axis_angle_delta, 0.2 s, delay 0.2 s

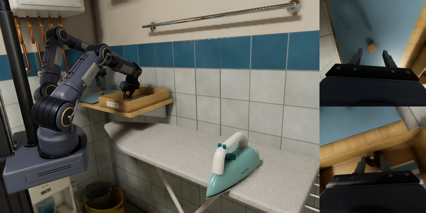R 507 297 1039, -6 64 -77, 100 10 0, 40. L 406 527 1091, 0 0 -100, 33 -94 0, 61. Base. Camera 43 -1079 1354, 43 86 -27, 88 -47 -8

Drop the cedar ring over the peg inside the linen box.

right position: 0.0 -0.1 0.0; rotation: -0.26 -0.74 0.62 0.1; gripper: 5.4
left position: 0.0 0.0 0.0
base: 0.0 0.0 0.0
